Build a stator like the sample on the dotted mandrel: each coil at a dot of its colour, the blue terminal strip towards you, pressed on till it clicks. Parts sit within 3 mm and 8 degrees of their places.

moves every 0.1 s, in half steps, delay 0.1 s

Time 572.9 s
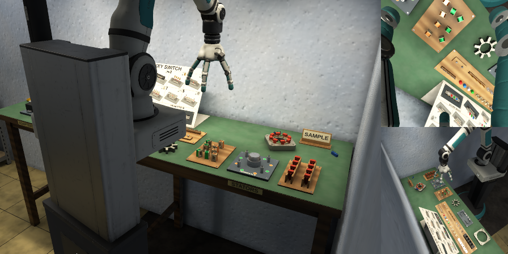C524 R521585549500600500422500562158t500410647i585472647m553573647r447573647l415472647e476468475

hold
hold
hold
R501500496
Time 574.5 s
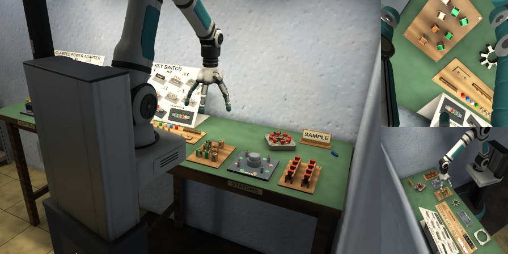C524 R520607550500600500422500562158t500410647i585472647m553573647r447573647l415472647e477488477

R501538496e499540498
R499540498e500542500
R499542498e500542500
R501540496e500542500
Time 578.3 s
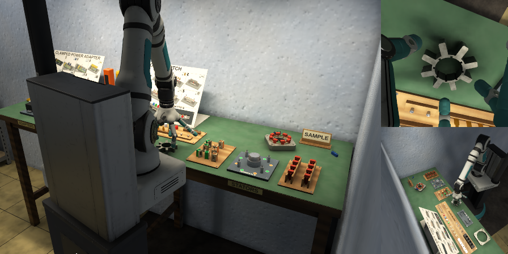C524 R478648554500600500455500589091t500444647i613463629m531543647r469543647l387463629e467510485

R499498498500500500500t500502499m498497499r502497499
Rt500501500m500499500r500499500
Rt500502500
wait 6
R501498496
hold
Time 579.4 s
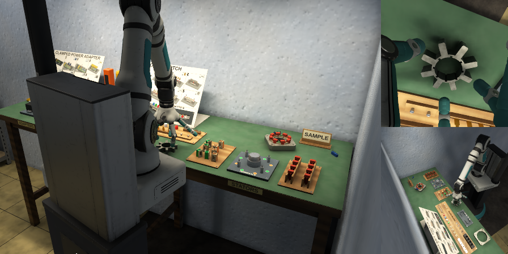C524 R477648554500600500455500589087t500449647i613463629m531541647r469541647l387463629e467510485

hold
hold
R499516498
R500534500
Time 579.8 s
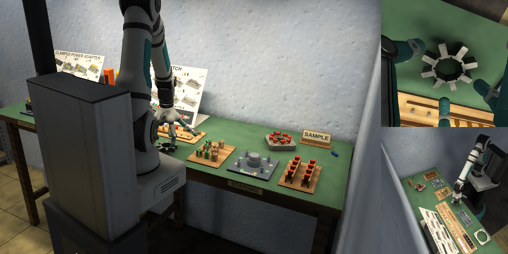C524 R477648553500600500455500589087t500449647i613463629m531541647r469541647l387463629e467510485

R500540500
R500532500
R499516496
R501504496
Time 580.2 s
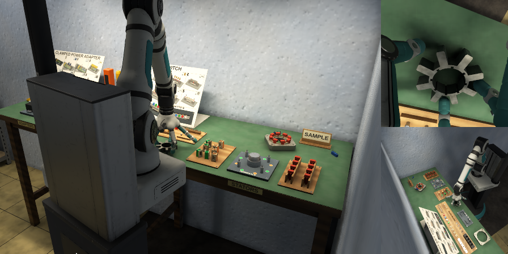C524 R477656554500600500455500589087t500449647i613463629m531541647r469541647l387463629e468513491

hold
Rt500502500m498498500r502498500
R499498498t500506500m496496500r504496500
Rt500509500m495493500r505493500
Rt500511500m494491500r506491500
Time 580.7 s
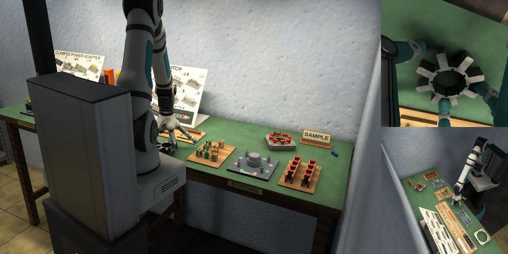C524 R477656554500600500455500589083t500451647i613463629m529540647r471540647l387463629e468513491

Rt500511500m493490500r507490500
Rt500511500m493490500r507490500
Rt500511500m499499500r501499500
Rt500503498i499500501m497497498r503497498l501500501
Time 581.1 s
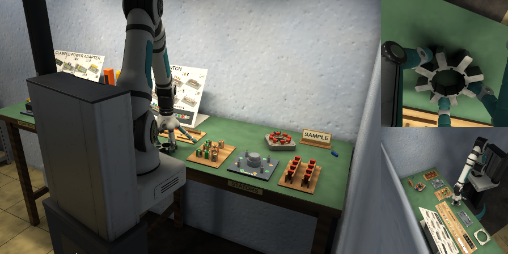C524 R477656554500600500455500589060t500464647i613463629m524531648r477531648l387463629e468513491

Rt500508495i497501503m493492495r507492495l503501503
Rt500513492i494502506m488486493r512486493l506502506
Rt500515493i493502506m488485493r512485493l507502506
Rt500515493i493502506m487486493r513486493l507502506
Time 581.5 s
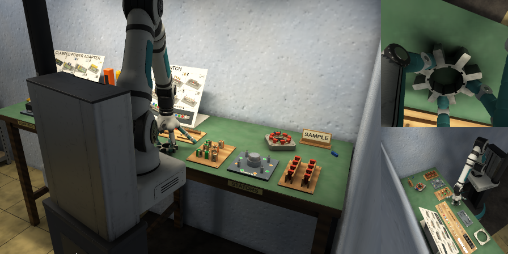C524 R477656554500600500455500589050t500471644i611464631m523527646r477527646l389464631e468513492

Ri494502505l506502505
Ri494502505l506502505
hold
hold
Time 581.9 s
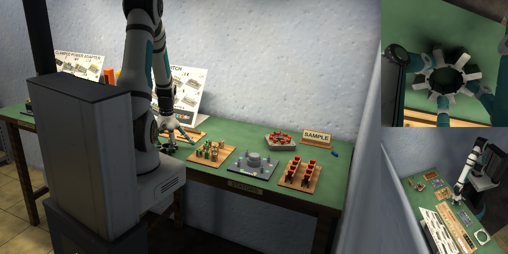C524 R477656554500600500455500589049t500471644i603466638m522527646r478527646l397466638e468513492

hold
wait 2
R501494497
hold
hold
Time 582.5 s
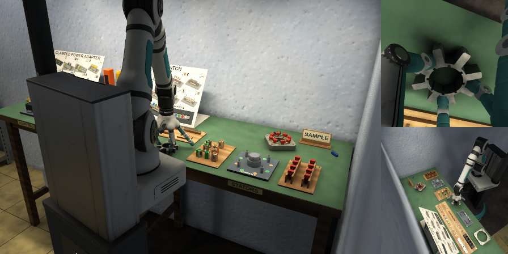C524 R477656554500600500455500589049t500471644i601467640m522526646r478526646l399467640e468513491

hold
R501472497
R507448495500504500500
R527440486500522500500
R550448478500544500500
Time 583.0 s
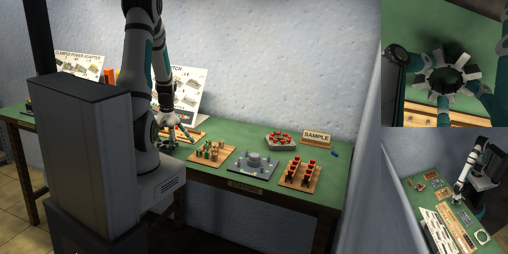C524 R479649553500600500458500591049t500471644i601467640m522526646r478526646l399467640e468510485

R576466469500564500500
R592482461500580500500
R602490458500586500500
R602490458500586500500
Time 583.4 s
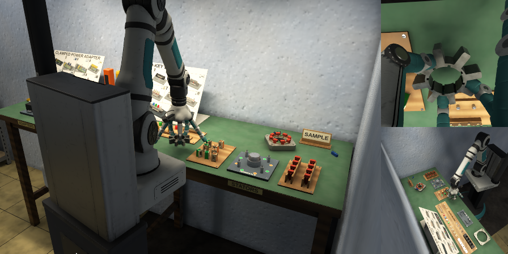C524 R493644547500600500500500600049t500471644i601467640m522526646r478526646l399467640e471508479

R602490458500586500500
R602490458499588498500
R602490458499588498500
R602490458499586498500
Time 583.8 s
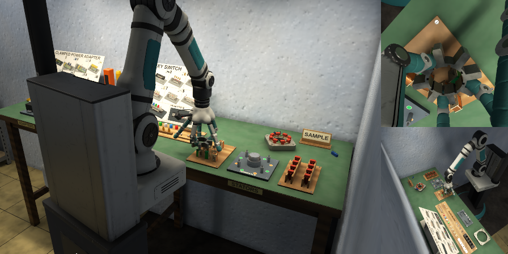C524 R515642539499600500561500580049t500471644i601467640m522526646r478526646l399467640e477508477

R602490458499586498500
R602490458499586498500t500516493i499500501m486488494r514488494l501500501
R602490458499586498500
R602490458499586498500
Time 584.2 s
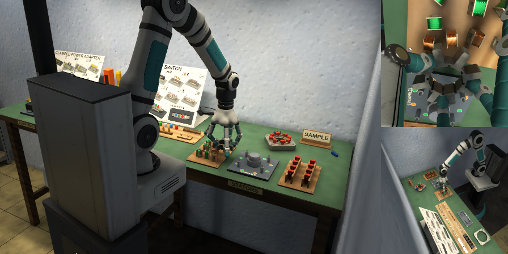C524 R539641529499600500598501519049t500471644i600467640m522527646r478527646l400467640e487510475

R596490460499584498500
R587492463499576498500
R560500472500554500500
R535504484500530500500m486486492r514486492
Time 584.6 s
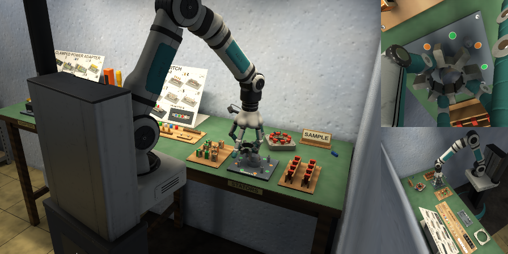C524 R557640522500600500594500466049t500472644i598468641m522527646r478527646l402468641e494512475

R514502493499512498500
hold
hold
hold
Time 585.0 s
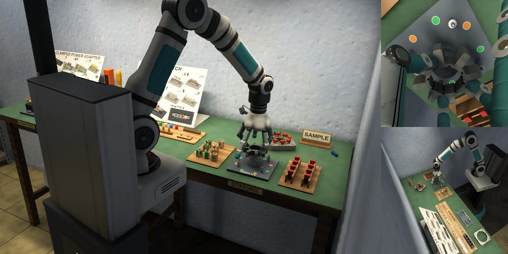C524 R562641520500600500588500453049t500472644i598468641m522527646r478527646l402468641e497514475

R499498498
hold
R499498498
R497500499
hold
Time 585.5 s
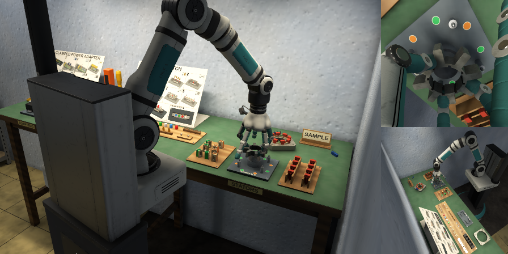C524 R562641520500600500588500453049t500472644i598468641m522527646r478527646l402468641e497514475

hold
hold
R501502497500502500500
R501510497
R499512498
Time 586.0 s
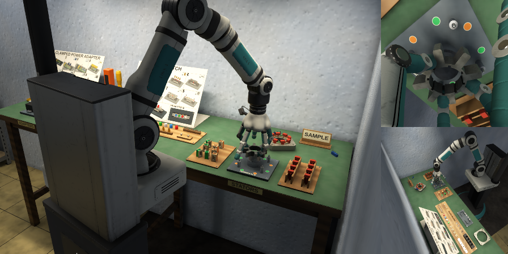C524 R562642520500600500588500453049t500472644i598468641m522527646r478527646l402468641e497514475

R499510498
R499510498
R499512498
R499514498
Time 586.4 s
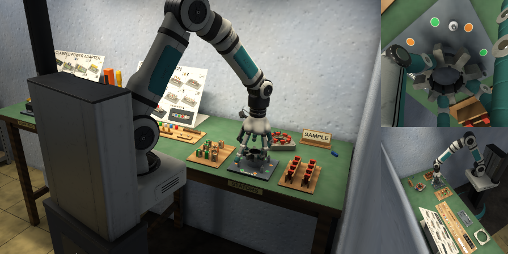C524 R562645520500600500588500452049t500472644i598468641m522527646r478527646l402468641e499515477

R499512498
hold
R499498498
hold
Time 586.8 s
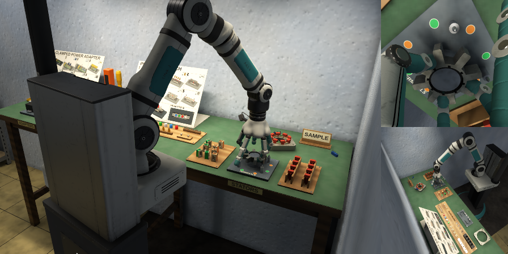C524 R562648520500600500588500452049t500472644i598468641m522527646r478527646l402468641e500516477

hold
R499500498t500507497m493493497r508493497
Rt500499500i501500500m500499500r500499500l499500500
Rm500501500r500501500
Rm500501500r500501500
Rt500500499m500501500r500501500
Rt500499500i499500501m500501500r500501500l501500501
Rt500495500i500500501m502504500r498504500l500500501
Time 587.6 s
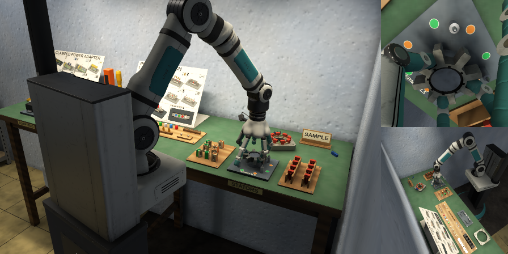C524 R562648520500600500588500452054t500469644i598468641m524529647r476528647l402468641e500516478

Rt500487502i507498495m504509500r496509500l493498495
Rt500484502m506513500r494512500
Rt500486502i512496490m505510500l488496490
Ri509497493l491497493
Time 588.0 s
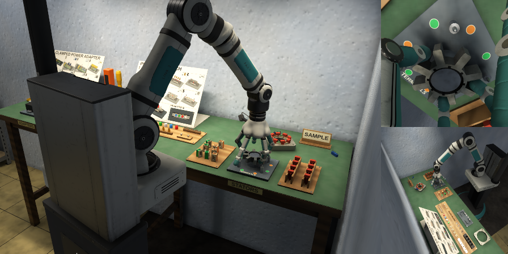C524 R562648520500600500588500452075t500456646i603466638m528537647r472537647l397466638e500516478

Ri507498494m501502500r500502500l493498494
Ri506498494m499500500l494498494
Rm499499500
R499486498r500499500
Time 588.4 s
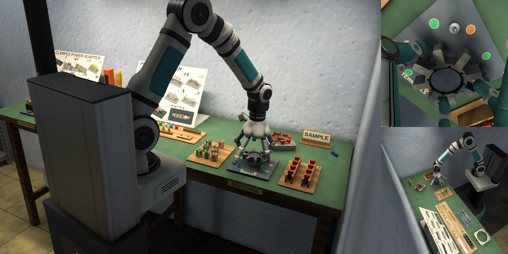C524 R562648520500600500588500452083t500451647i611464631m529541647r471541647l389464631e500516478

R499468498
R497458499t500504500m498497500r502497500
R497464499t500508500m496495500r504495500
R486476503498490501500t500511500m494492500r506492500
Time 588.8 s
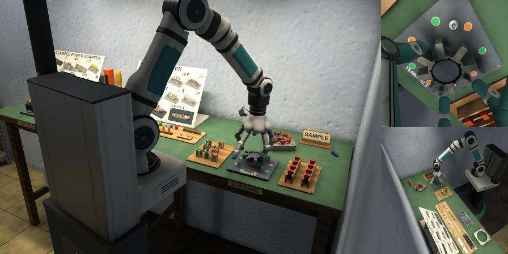C524 R562642520500600500588500452080t500453647i613463629m528539647r471539647l387463629e498514476

R465488510497472503500t500511500m494491500r507491500
R439496519497452503500t500511500m493490500r507490500
R418502527495436504500t500511500m493490500r507490500
R405508531492426503500t500511500m493490500r507490500
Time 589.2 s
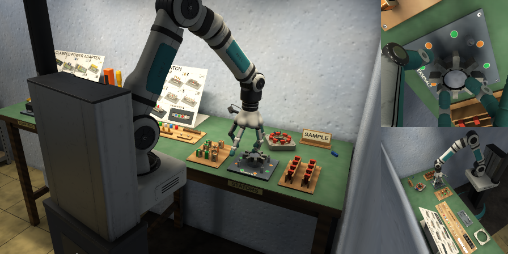C524 R553640523499600498597501476055t500466647i613463629m521529647r479529647l387463629e493512475

R403508532492422503500t500506500m493490500r507490500
R401508533492422503500t500506500m497495500r503495500
R403508532492424503500m497495500r503495500
R403508532492426501500t500507498i499501501m497496498r503496498l501500501
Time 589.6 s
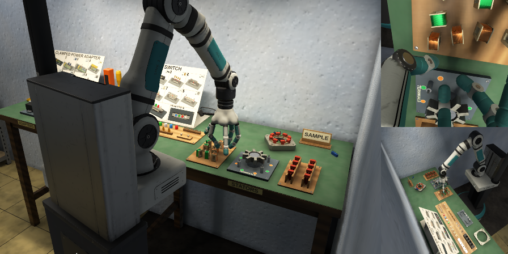C524 R532642530501600491594502534033t500476647i613463629m515520647r485520647l387463629e485510478

R405508531491426499500t500502500i500500501m499499500r502498500l499500500
R416506525493434498500m499499500
R438504517496452499500
R463502509498472501500t500499500
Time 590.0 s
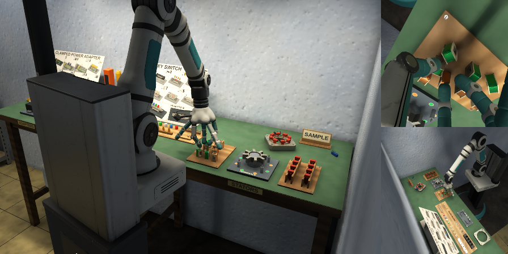C524 R513644537508599487565504576028t500479647i613463629m513518647r487518647l386463628e477509480

R486500503501488502500l501500501
hold
hold
hold
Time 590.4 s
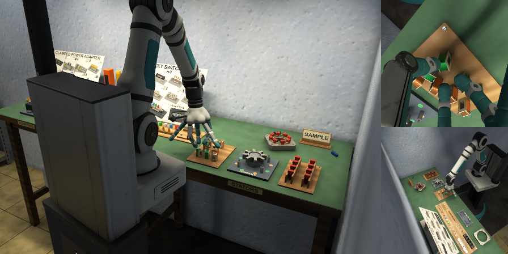C524 R510644538509599487558505581028t500478647i612463629m513518647r487518647l387463629e475509481

hold
hold
hold
R501496496
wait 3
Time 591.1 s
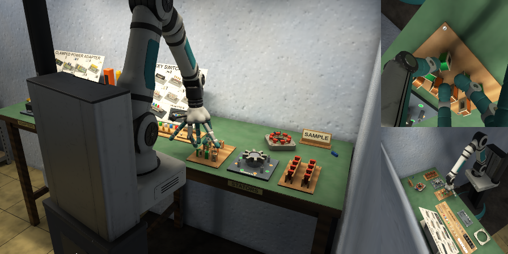C524 R510644538509599487559505581028t500478647i612463629m513518647r487518647l387463629e475509480

R499516498
R499534496499500498500
R501538496
R501528497
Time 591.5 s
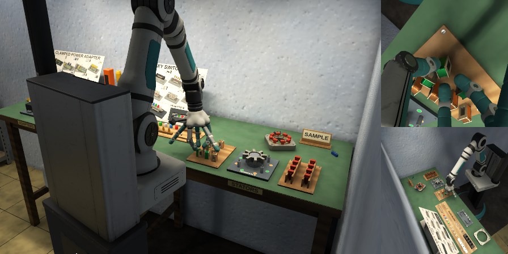C524 R510648537510599487559505581028t500478647i612463629m513518647r487518647l387463629e476510483

R501514496
hold
R499500498
Rt500502500m499498500r502498500
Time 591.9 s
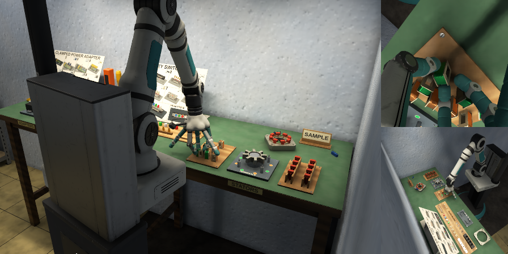C524 R510651537510599487559505581028t500478647i612463629m513518647r487518647l387463629e477511486

Rt500505500m497496500r503495500
Rt500505500r503495500
Rt500505500m496496500r504495500
Rt500501499m499499499r501498499
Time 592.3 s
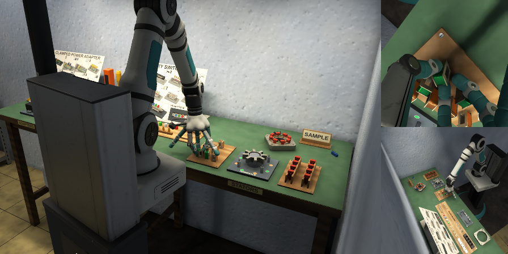C524 R510652538510599487559505581020t500482647i612463629m511514647r489515648l387463629e477511486

R501498497t500506496i498501502m497496497r504494496l501501501
Rt500511493i495502504m495493494r506491493l504502504
Rt500514492i494502505m494491494r508489492l507502506
Ri494502505r507488492
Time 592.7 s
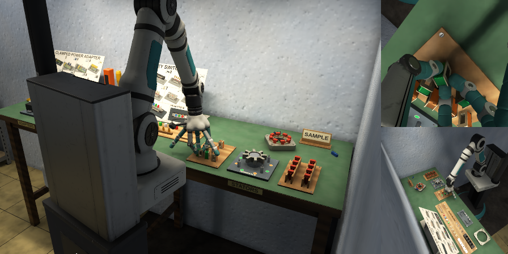C524 R510652538510599487559505581015t500484645i609465632m508510644r491515647l389464631e477511486

Rt500511494i494502505m496496497l506502505
Rt500507497i494502505m498501500r505490495l506502505
Ri494502504r505489494l506502505
Ri494502504l506502504
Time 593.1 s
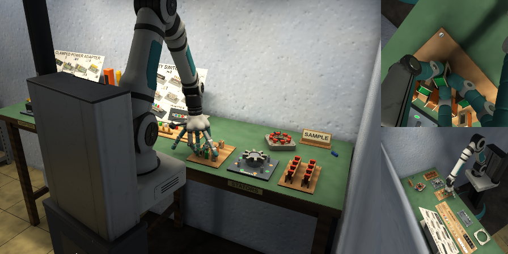C524 R510652538510599487559505581014t500484646i603467638m507508643r490515647l396466637e477511486

R499494498i493502504r505489494l503501502
R499476498i493502504
R502454495500498500500i494502504m497501500l503501502
R512440487500484500500i494502503r505489494
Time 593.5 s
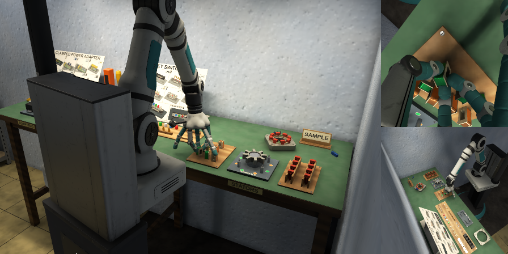C524 R510648538510599487559505581014t500484646i595469642m507509644r490515647l401468640e477511484

R528442477499468498500
R549460464499442496500t500508496i498500501m497499499
R564480452499422496500t500509495i498501501m497498498r506488493
R568492446499418496500t500511494m496497498r507487492
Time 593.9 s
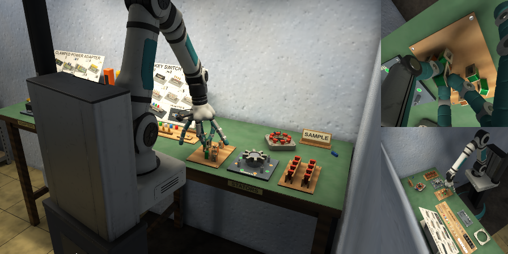C524 R518638532515598491530505595014t500484646i591470645m506510644r489514647l404469642e474507474

R565494450500422494500t500511493m496497497r508486491
R560494454500428494500i499500500
R555496457500434494500m497498498
R550496461501440496500
